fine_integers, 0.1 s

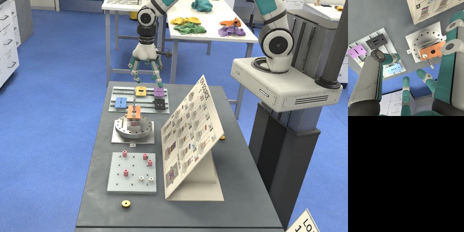R 497 -223 208, 0 0 -100, 100 -8 0, 55, tips 0 -36 146, 112 -37 129, 21 28 146, -20 29 146, -112 -36 130. Base. Camera 911 1027 793, -35 -79 -50, -93 37 8
49695,-22313,20804,23024,21349,39,5461,0,-3551,14634,11249,-3671,12945,2064,2846,14634,-2050,2867,14638,-11158,-3620,13040,0,0,0

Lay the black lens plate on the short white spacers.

46191,-25550,17961,23678,20636,50,5556,0,-3554,14633,11210,-3635,12975,2091,2902,14632,-2076,2924,14636,-11284,-3636,12914,-5,-4,1
